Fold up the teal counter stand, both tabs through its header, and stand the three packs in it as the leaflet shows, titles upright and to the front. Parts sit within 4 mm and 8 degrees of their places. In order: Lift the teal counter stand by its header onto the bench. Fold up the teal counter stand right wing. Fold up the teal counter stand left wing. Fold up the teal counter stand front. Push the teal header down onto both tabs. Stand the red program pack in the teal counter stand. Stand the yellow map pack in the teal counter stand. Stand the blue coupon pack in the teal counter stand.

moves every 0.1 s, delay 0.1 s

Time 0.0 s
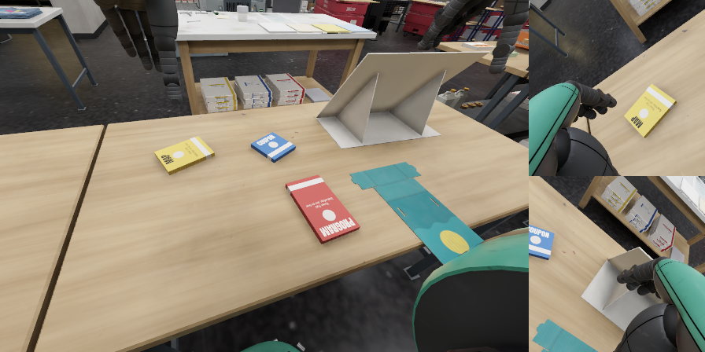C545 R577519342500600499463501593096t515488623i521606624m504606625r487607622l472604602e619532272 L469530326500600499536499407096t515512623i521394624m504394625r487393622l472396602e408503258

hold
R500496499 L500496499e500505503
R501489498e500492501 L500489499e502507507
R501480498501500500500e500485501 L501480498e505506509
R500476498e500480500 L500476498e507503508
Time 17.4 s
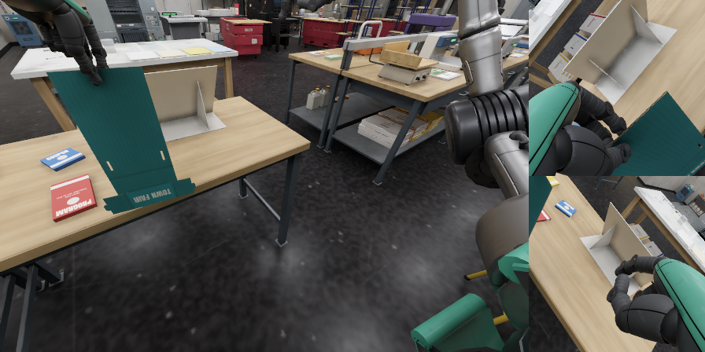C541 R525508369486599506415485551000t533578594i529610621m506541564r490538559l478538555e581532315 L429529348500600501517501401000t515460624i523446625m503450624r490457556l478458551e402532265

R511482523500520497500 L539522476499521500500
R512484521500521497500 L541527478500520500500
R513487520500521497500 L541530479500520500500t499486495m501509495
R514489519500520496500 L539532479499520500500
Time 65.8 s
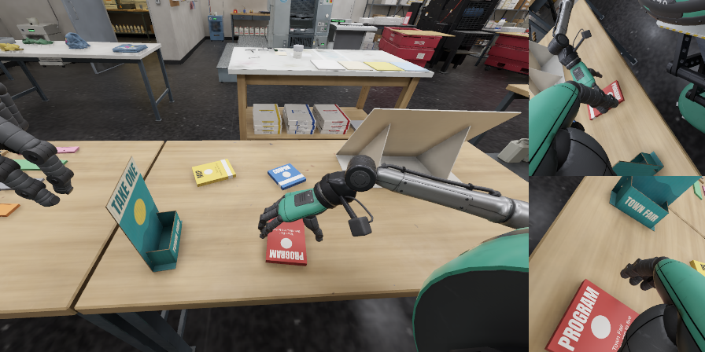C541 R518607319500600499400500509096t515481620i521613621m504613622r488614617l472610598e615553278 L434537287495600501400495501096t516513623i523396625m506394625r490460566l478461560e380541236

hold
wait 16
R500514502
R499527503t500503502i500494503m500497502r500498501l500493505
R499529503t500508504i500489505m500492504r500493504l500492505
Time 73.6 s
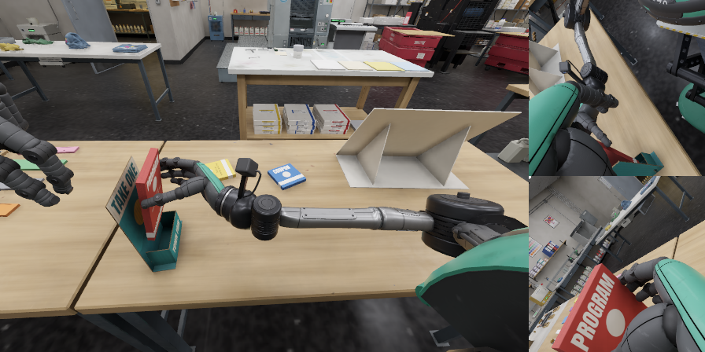C541 R449569323401502483483501599094t515493625i520602625m504602626r488596622l472596606e584570303 L434537287495600501400495501096t516513623i523396625m506394625r490460566l478461560e380541236

R489504498501499493500e489485514
R489503498500499492500e487477518
R488503497500499492500e484464523
R489504498501499493500e483455524
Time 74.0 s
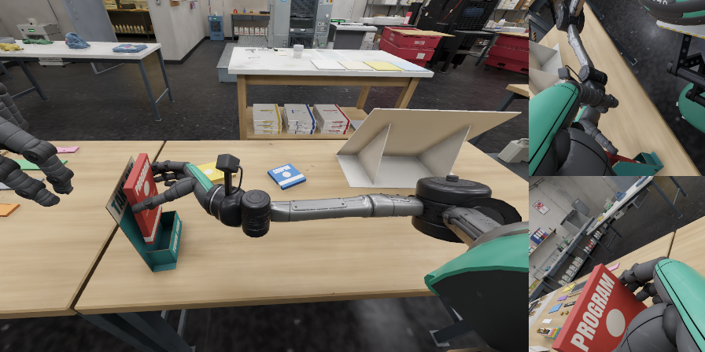C541 R445571322402512482482502598094t515493625i520602625m504602626r488596621l472596606e580564309 L434537287495600501400495501096t516513623i523396625m506394625r490460566l478461560e380541236

R493506500501500495500e486464517
R497508501500500496500e492482508
R499510500e496497502
R500509500
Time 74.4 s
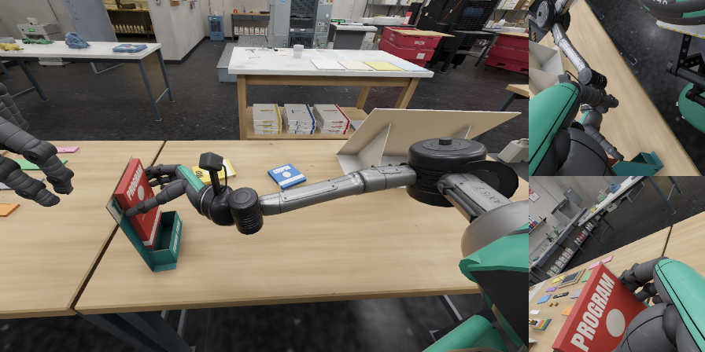C541 R442574322404520482482503598094t515493625i520602625m504602626r488596621l472596606e575551316 L434537287495600501400495501096t516513623i523396625m506394625r490460566l478461560e380541236

R500506499
R500502499
hold
Rt500533502r501497500
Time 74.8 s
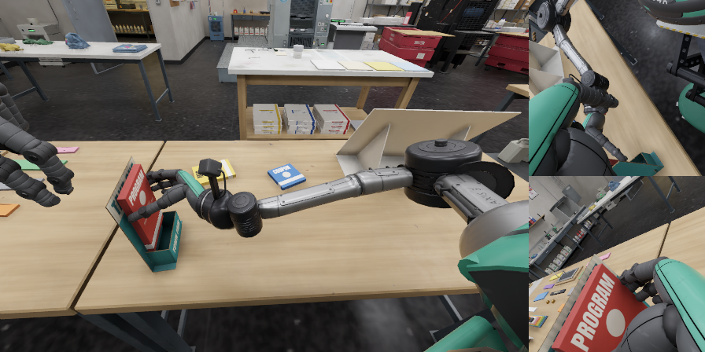C541 R442577322404520481482503598094t515493625i520602625m504602626r488596621l472596606e574552315 L434537287495600501400495501096t516513623i523396625m506394625r490460566l478461560e380541236

hold
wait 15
R500507499501500500500
R500515499
R500521499
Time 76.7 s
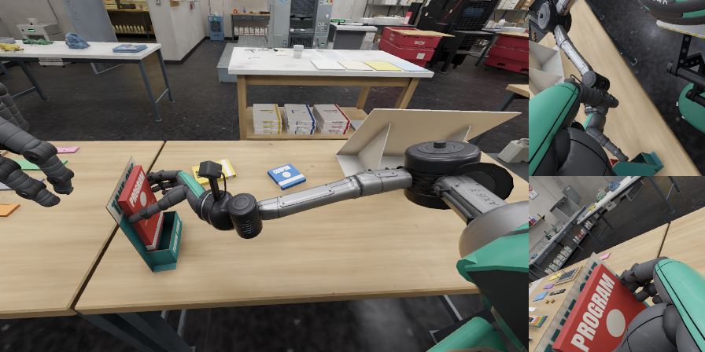C541 R442580322404521481482502598094t515493624i520602625m504602626r488596621l472596606e574554315 L434537287495600501400495501096t516513623i523396625m506394625r490460566l478461560e380541236

R500521500
R500520500
R500517500
R500510499
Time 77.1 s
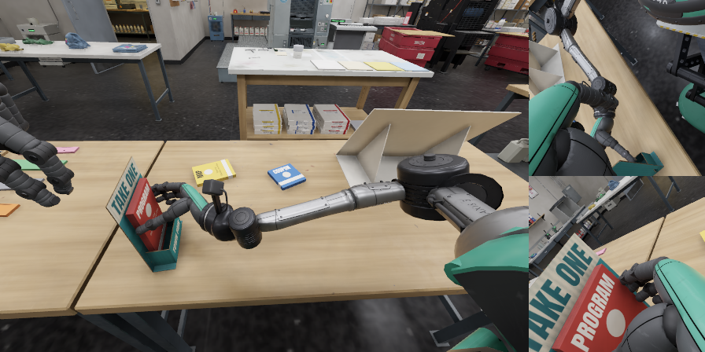C541 R442588322404520481481502598094t515493624i520602625m504602626r488596621l472596606e573560313 L434537287495600501400495501096t516513623i523396625m506394625r490460566l478461560e380541236

hold
hold
Rt501532503i501480503m500487501r500498501
R500499500
hold
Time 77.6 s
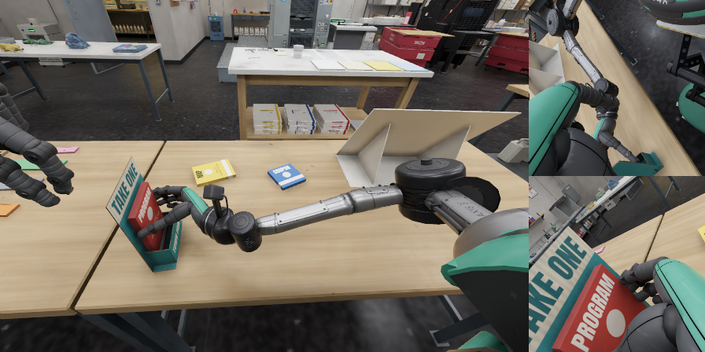C541 R441589322404520481482502598094t514492624i521601625m504602626r488596621l472596606e573560313 L434537287495600501400495501096t516513623i523396625m506394625r490460566l478461560e380541236

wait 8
Rt502532502m500488500
hold
hold
hold
hold
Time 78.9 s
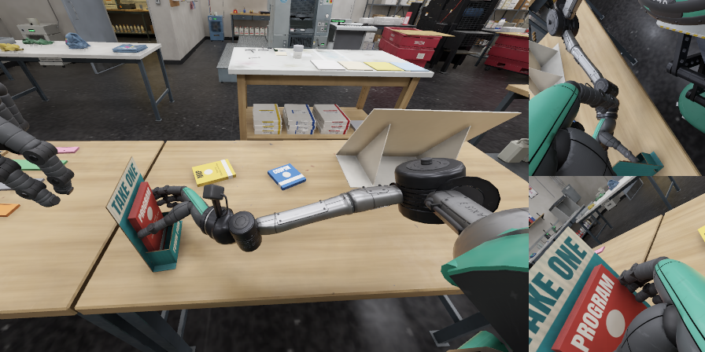C541 R441589322404521481482502598094t515492624i521601625m504601626r488595622l472596606e573560313 L434537287495600501400495501096t516513623i523396625m506394625r490460566l478461560e380541236

hold
Rt503533502i499481502
hold
hold
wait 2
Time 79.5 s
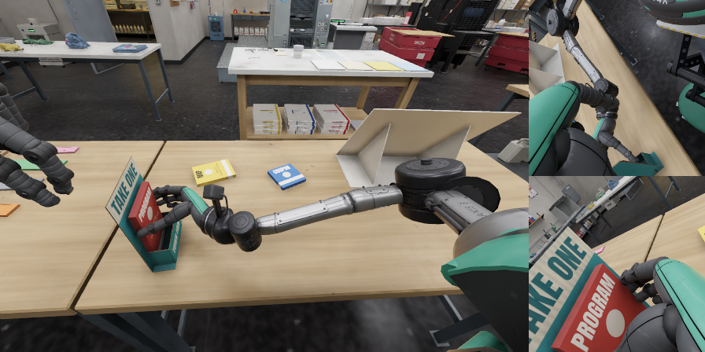C541 R441589322404521481482502598094t516492624i520601625m504601626r488595622l472596606e573560313 L434537287495600501400495501096t516513623i523396625m506394625r490460566l478461560e380541236

hold
Rt500532502i500481503
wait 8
R499500500
R498501500500501501500
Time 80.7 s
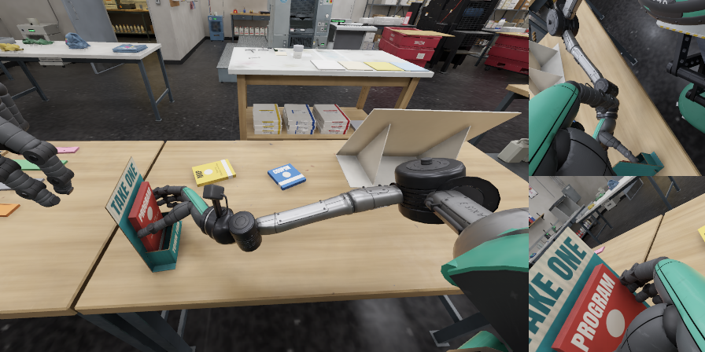C541 R441589322404521481482502598094t516493624i520601625m504601626r488595622l472596606e573560313 L434537287495600501400495501096t516513623i523396625m506394625r490460566l478461560e380541236

R498502500
R499502500t499524503i501485503m500491501l500499501
R500502500t500508501i500495501m500497500r500499500l500500501
Rt500499500i500501500m500501500r500501500
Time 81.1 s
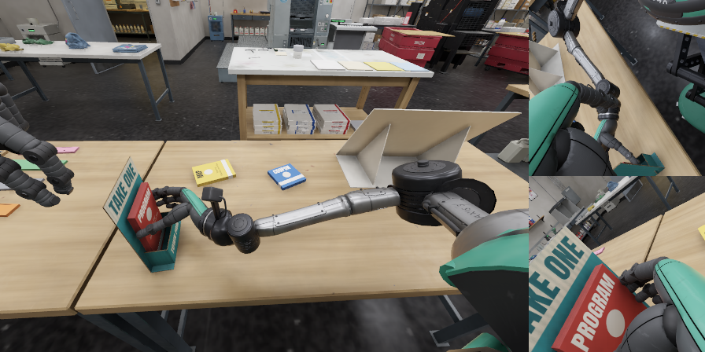C541 R441590322404520482482502598094t515492624i521601625m504602626r488595622l472596607e572561313 L434537287495600501400495501096t516513623i523396625m506394625r490460566l478461560e380541236

R501501500t501499500m500501500r500502500l500501499
Rt501499500i500502500m500502500r500503500l500503498
Rt500499500i500502500m500502500r500504500l500505498
R500500500t500495498i500505498m500506498r500507500l500507497
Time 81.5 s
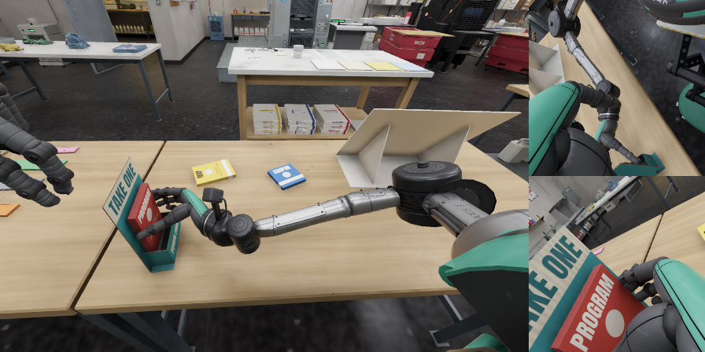C541 R441591322404520482482502598096t516490624i520604625m504604626r488597622l473594607e572562313 L434537287495600501400495501096t516513623i523396625m506394625r490460566l478461560e380541236

Rt500492496i500507496m500508496r500514497l500507496
R501500500t500493497m500506497l499510494
R504499501i501508496l499511493
R509499501i501506497
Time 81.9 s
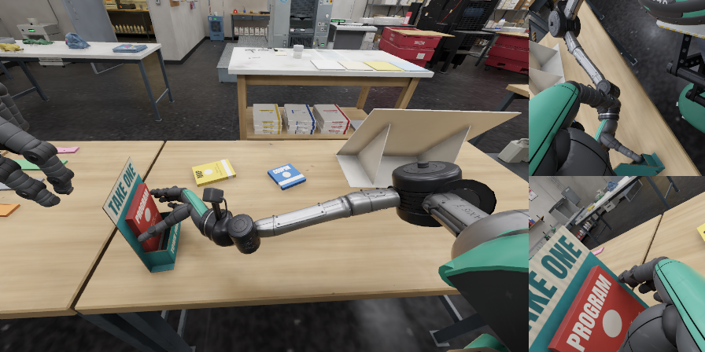C541 R441591322404520482482502598096t516482620i520608623m504611623r487611619l473604602e573562313 L434537287495600501400495501096t516513623i523396625m506394625r490460566l478461560e380541236

R517496503
R523494505t500503501i500501499m500499501r500499501l499502499
R528489513502497500500t499498499i500507497m500502499r500502499l500503498
R529485522504494500500t500498498l500502498
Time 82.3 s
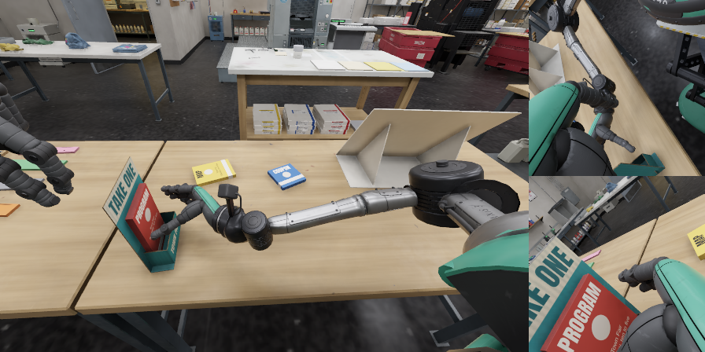C541 R450588324404520481481502598096t515483621i521608623m504611623r487611619l472610599e581559310 L434537287495600501400495501096t516513623i523396625m506394625r490460566l478461560e380541236

R527485533507490499500t500498498
R522488538509487498500i500502498
R516494537510486496500
R512500533509487494500i500498500
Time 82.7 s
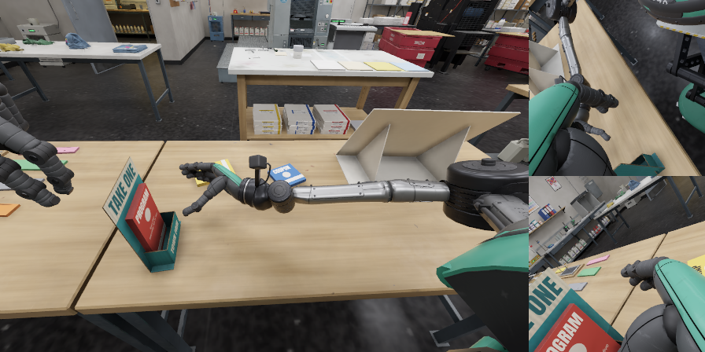C541 R458584336408524470468492594096t515481619i521614620m504613622r487613618l472611597e589556307 L434537287495600502400495501096t516513623i523396625m506394625r490460566l478461560e380541236

R510505531509488492500
R510507531509488490500
R507509530510489489500
R504511529510490487500
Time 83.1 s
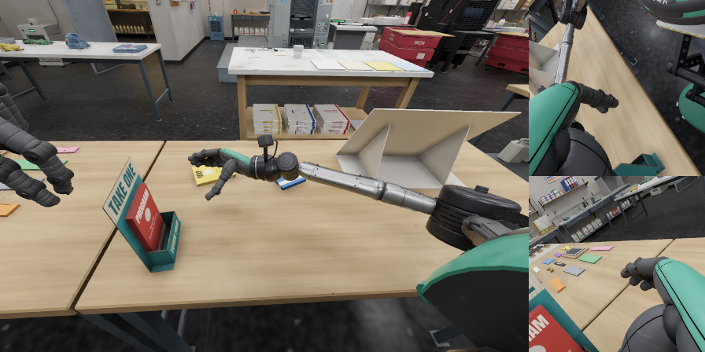C541 R463587350419541458448485584096t515481619i521613620m504613622r487613618l472611597e585567304 L434537287495600502400495501096t516513623i523396625m506394625r490460566l478461560e380541236

R501515528509492485500
R500516528509494484500
R498518526509495483500
R497517526509497483500
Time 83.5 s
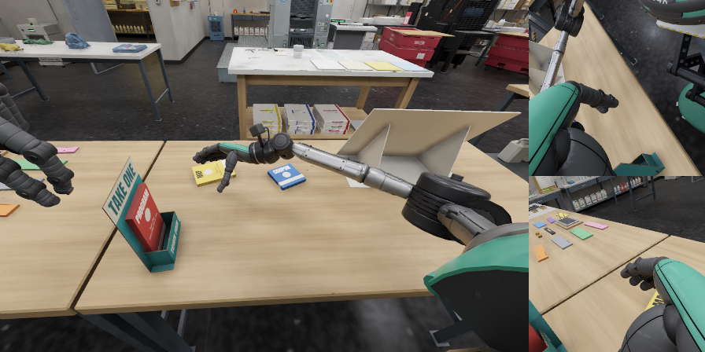C541 R464594360433560456438487577096t515481619i521613620m504613622r487613618l472611597e578565309 L434537287495600502400495501096t516513623i523396625m506394625r490460566l478461560e380541236

R495517525509499482500
R494516525509501482500
R493515524509502482500e475482513
R493514523509503483500e474482512
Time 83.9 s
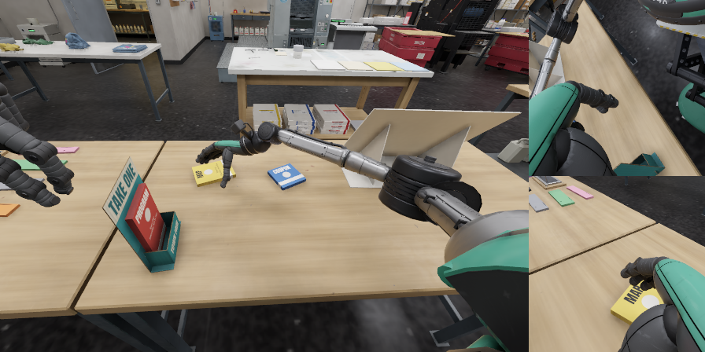C541 R463602370451579463434494575096t515481619i521613620m504613622r487613618l472611597e568560315 L434537287495600502400495501096t516513623i523396625m506394625r490460566l478461560e380541236

R492512522509505483500
R491509521509506483500
R491506520509508483500
R490504518509509484500
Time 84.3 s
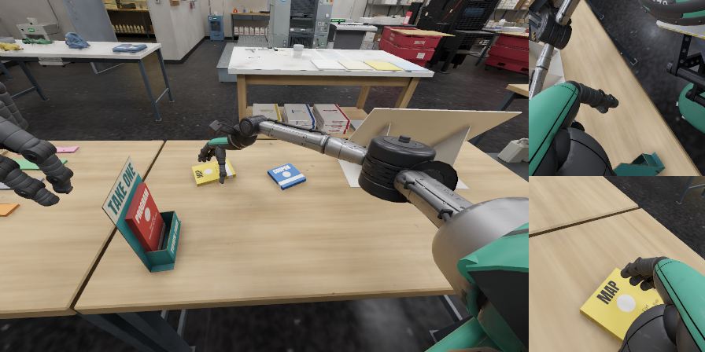C541 R460607380470592476439501579096t515481619i521613620m504613622r487613618l472611597e557553319 L434537287495600502400495501096t516513623i523396625m506394625r490460566l478461560e380541236

R489501516509510485500
R488500514510510486500
R486498510510511486500
R482497506510511487500
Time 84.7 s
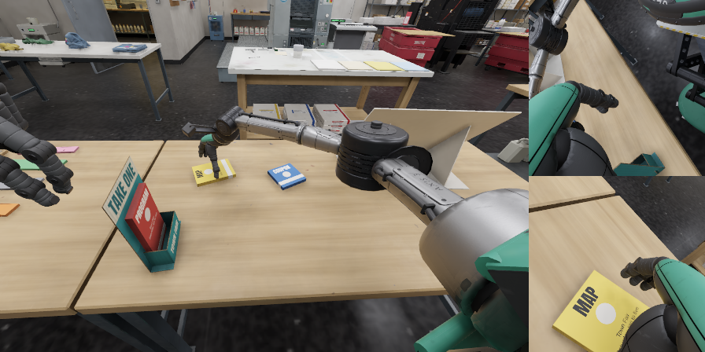C541 R457608387487599491450502587096t515481619i521613620m504613622r487613618l472611597e545548320 L434537287495600501400495501096t516513623i523396625m506394625r490460566l478461560e380541236

R484496502507509490500
R491498500
hold
R501501499501500500500
